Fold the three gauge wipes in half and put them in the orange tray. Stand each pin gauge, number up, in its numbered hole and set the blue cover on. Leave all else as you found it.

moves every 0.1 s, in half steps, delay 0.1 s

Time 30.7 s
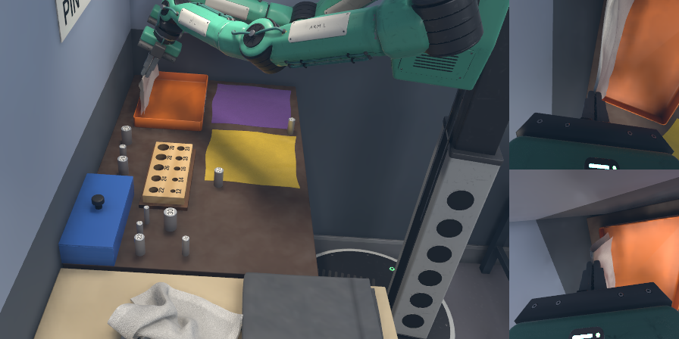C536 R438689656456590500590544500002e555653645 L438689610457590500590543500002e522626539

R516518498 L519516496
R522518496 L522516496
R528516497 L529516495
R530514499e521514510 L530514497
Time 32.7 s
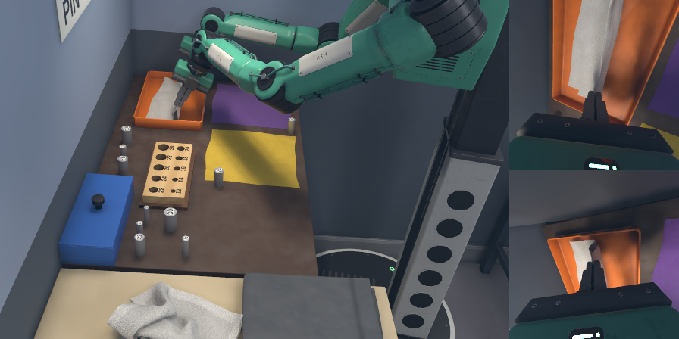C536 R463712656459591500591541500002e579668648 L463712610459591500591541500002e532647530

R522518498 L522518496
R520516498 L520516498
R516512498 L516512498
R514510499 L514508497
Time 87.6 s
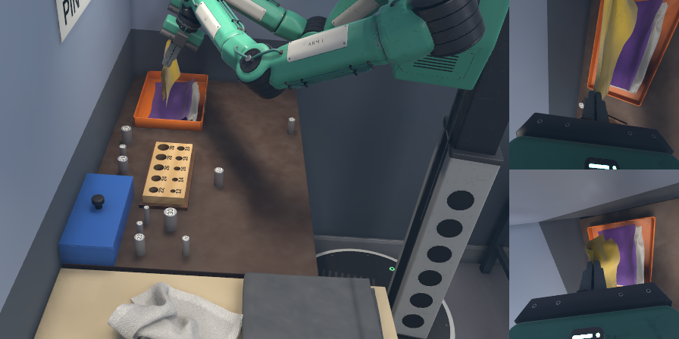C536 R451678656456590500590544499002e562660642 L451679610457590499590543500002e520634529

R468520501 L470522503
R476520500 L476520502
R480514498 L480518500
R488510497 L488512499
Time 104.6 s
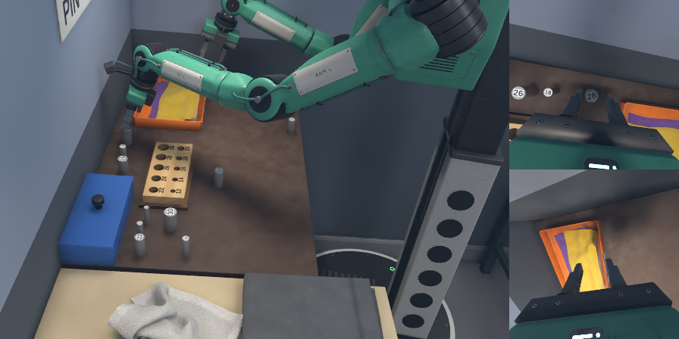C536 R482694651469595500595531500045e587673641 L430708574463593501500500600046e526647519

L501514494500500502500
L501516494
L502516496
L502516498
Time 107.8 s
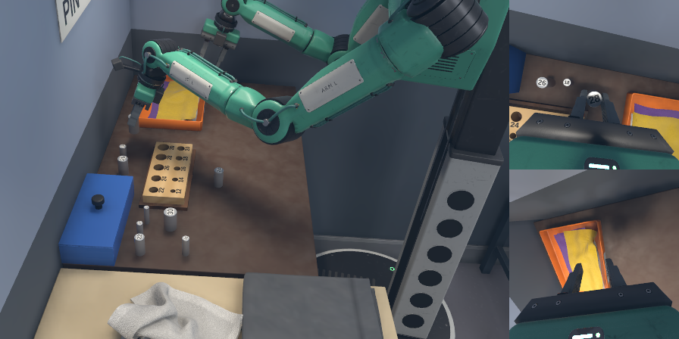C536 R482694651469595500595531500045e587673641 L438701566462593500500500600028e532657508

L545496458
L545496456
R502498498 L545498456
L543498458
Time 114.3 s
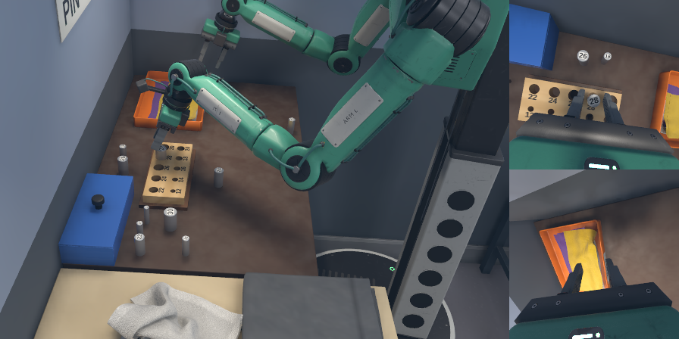C536 R482694651469595500595531500045e587673641 L452703546463593500500500600037e545669490

L444494474500500500505
L444498474
L448498477
L456508479
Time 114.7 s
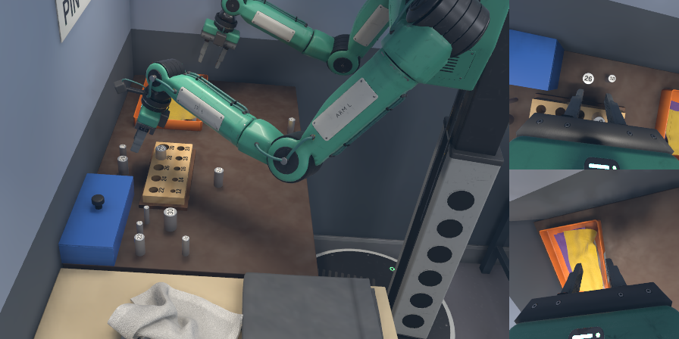C536 R482694651469595500595531500045e587673641 L440703541463593499500500600042e538664490

L464516482
L475518487
L487512493
L496506496
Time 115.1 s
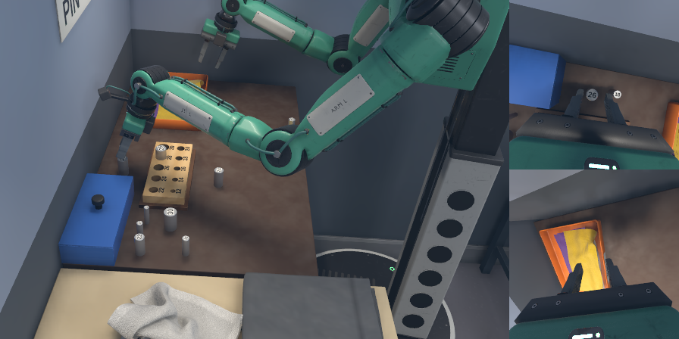C536 R482694651469595500595531500045e587673641 L434707538463593499500501600042e534661491

hold
hold
hold
L502500498
L502504498
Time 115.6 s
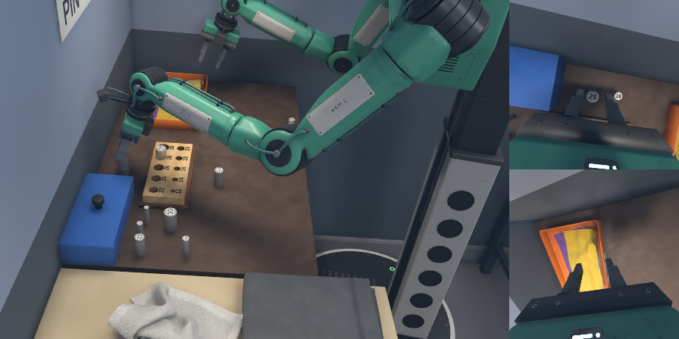C536 R482694651469595500595531500045e587673641 L434707538463593499500500600042e534661491

L504510498502500502500
L504514498
L502516496
L502518498
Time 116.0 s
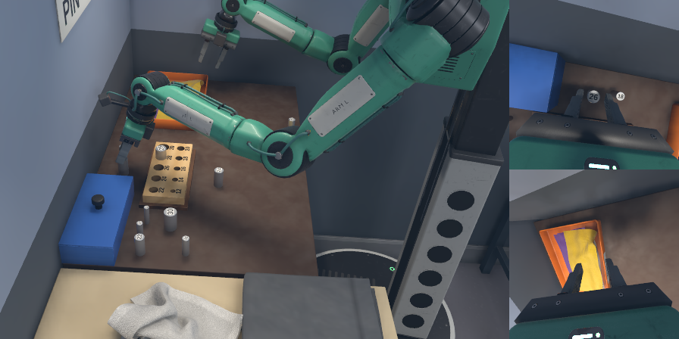C536 R482694651469595500595531500045e587673641 L434710538462593500500500600042e536662491

L504518500
L502516500
L502512498
L502508498
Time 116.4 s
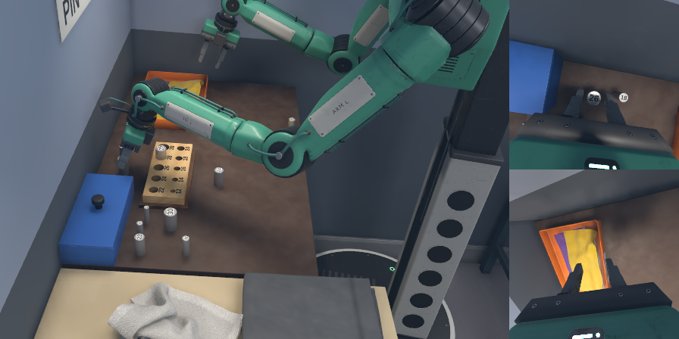C536 R482694651469595500595531500045e587673641 L434714538462593500500500600042e536663491

hold
hold
L502498498500502502474
hold
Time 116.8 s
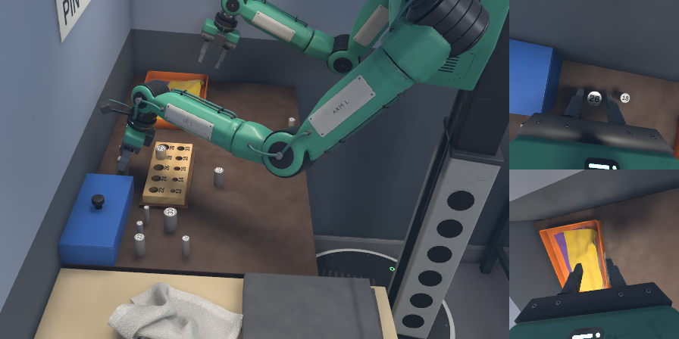C536 R482694651469595500595531500045e587673641 L434715538462592500500500600032e536663491

L502498498500500500500
hold
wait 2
L502494498
L502488498
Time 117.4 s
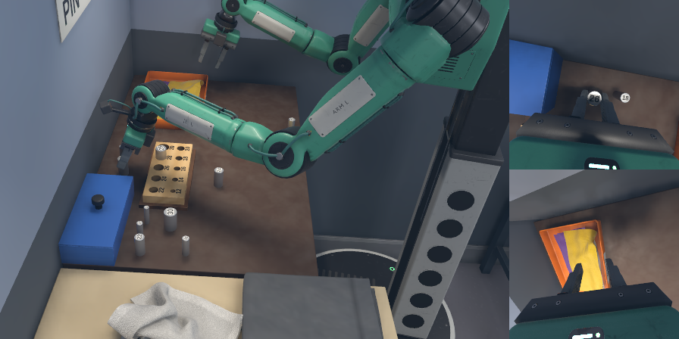C536 R482694651469595500595531500045e587673641 L434715538462593500500500600026e536663491

L502478500
L502468500
L504454498500498500500
L508446497
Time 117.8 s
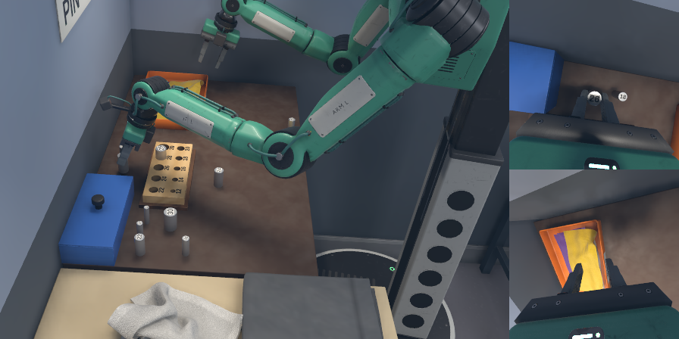C536 R482694651469595500595531500045e587673641 L435710538462593500500500600026e536662490

L516450498500500500500
L526462497
L538476498e514510483
L549488497
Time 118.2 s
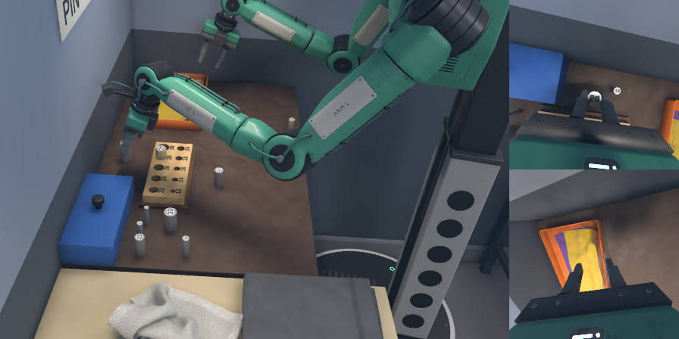C536 R482694651469595500595531500045e587673641 L439701538462593500500500600026e538664487

L557496496
L561498496
L557498496
L547500497
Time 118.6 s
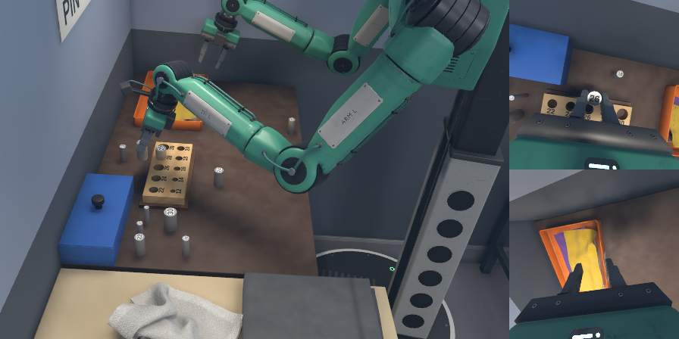C536 R482694651469595500595531500045e587673641 L450700537462593500500500600026e546669483

L532510497
L522518498
L514518497
L508510499
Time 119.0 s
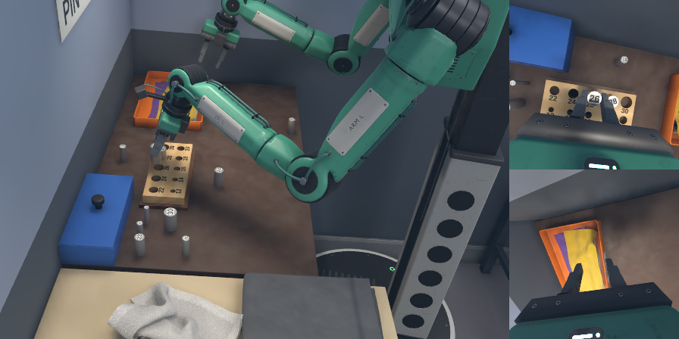C536 R482694651469595500595531500045e587673641 L457704537462593500500500600026e550671482

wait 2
L502498498
hold
L504498498
L504498500
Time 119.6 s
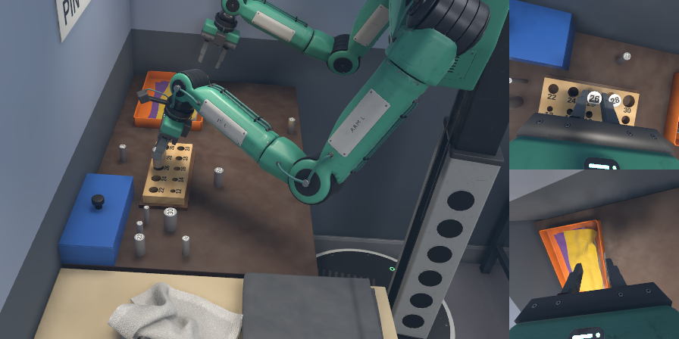C536 R482694651469595500595531500045e587673641 L457705537462593500500500600026e551672481

L504500500
L504502498
L504504498
L502504498
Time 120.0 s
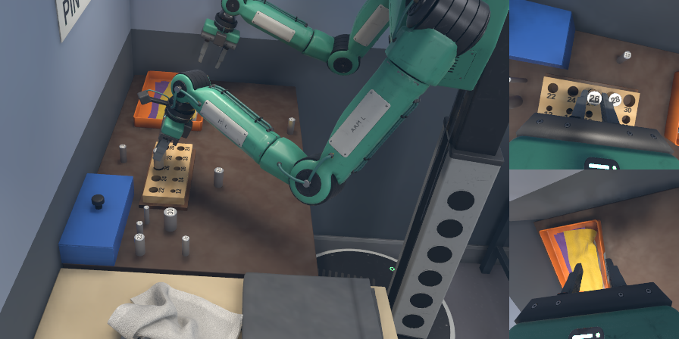C536 R482694651469595500595531500045e587673641 L458706537462593500500500600026e551672481

L502504500
L502506500
L502508500
L502508498
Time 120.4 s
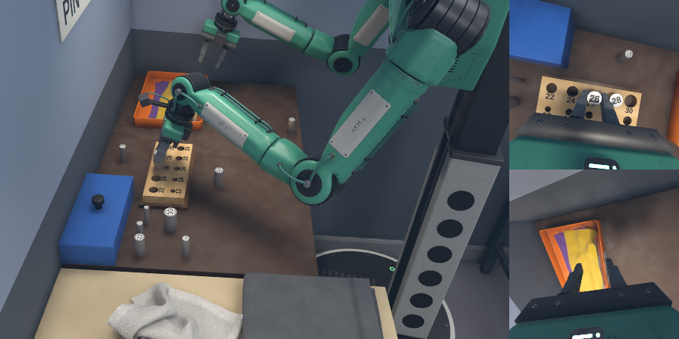C536 R482694651469595500595531500045e587673641 L458707537462593500500500600026e552672481

L502508498
L502508498
L502508500
L502506500
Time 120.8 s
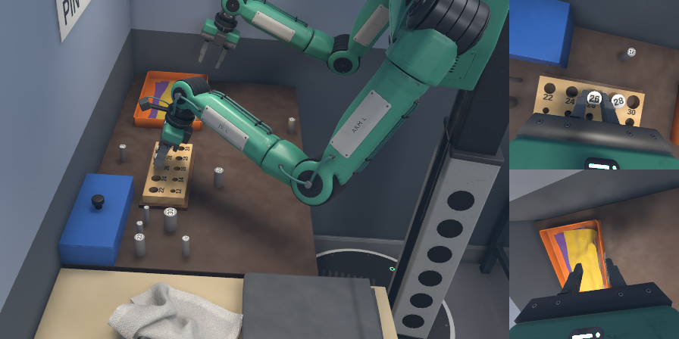C536 R482694651469595500595531500045e587673641 L458710537462593500500500600026e552673482

L502504500
L502502498
L502500498
L502500498
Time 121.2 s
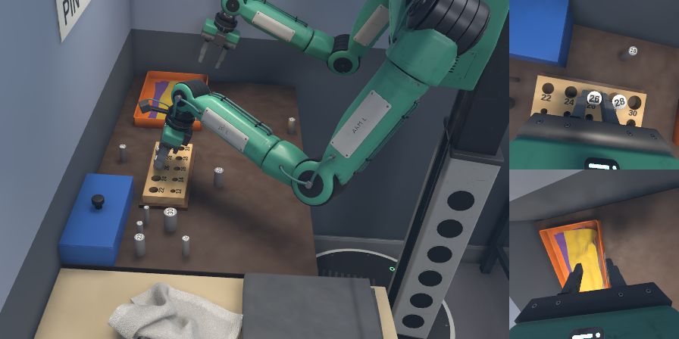C536 R482694651469595500595531500045e587673641 L458711537462593500500500600026e553673482

L502500500
L502500500
L502502500
hold
L502498500
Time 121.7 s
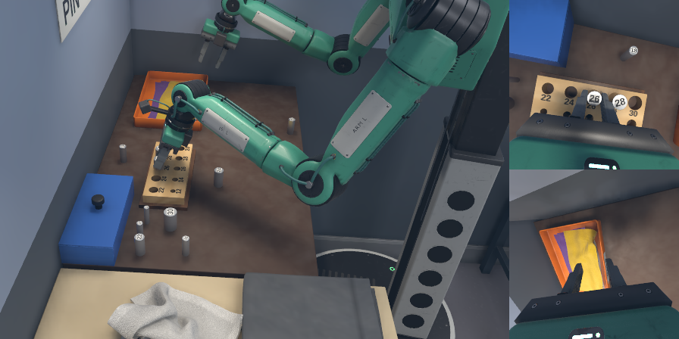C536 R482694651469595500595531500045e587673641 L458712537462593500500500600026e553673482

hold
hold
hold
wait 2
L500498498500500500510
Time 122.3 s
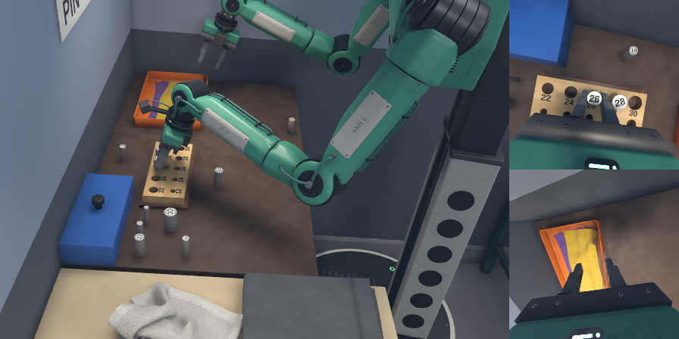C536 R482694651469595500595531500045e587673641 L458712537462593500500500600026e553673482

L500498498500500500506
hold
hold
hold
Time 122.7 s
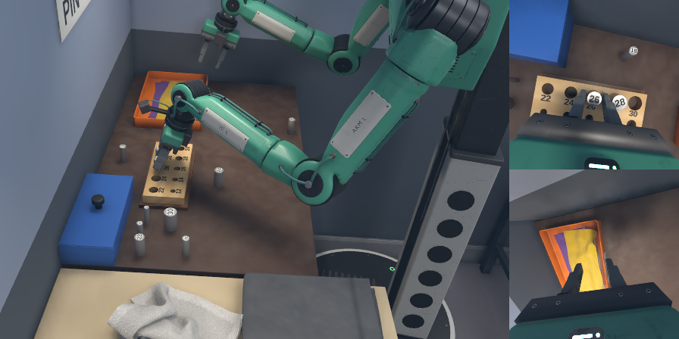C536 R482694651469595500595531500045e587673641 L458712537462593500500500600032e552673482

hold
L502492500
L502486500
L502476498
L506468499
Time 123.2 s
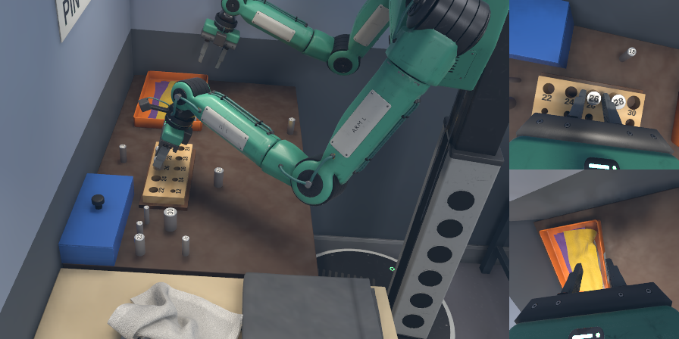C536 R482694651469595500595531500045e587673641 L458709537462593500500500600032e552672482

L518462498
L533464495500500500503
L545478493
L553492491
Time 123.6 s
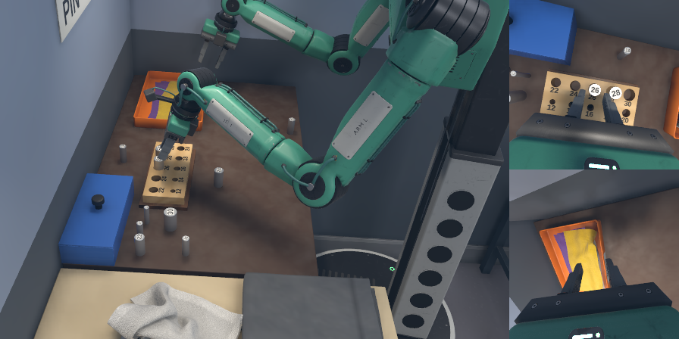C536 R482694651469595500595531500045e587673641 L464703536462593500500500600035e555674480

L559500492
L561500492500500498503
L561500492
L563498492500500500500
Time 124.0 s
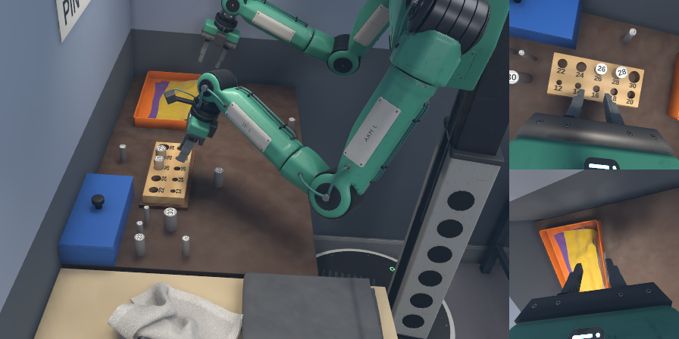C536 R482694651469595500595531500045e587673641 L476703535463593500500500600038e564677476

L563500492
L561500492500500500503
L557500492
L551504493e530504481
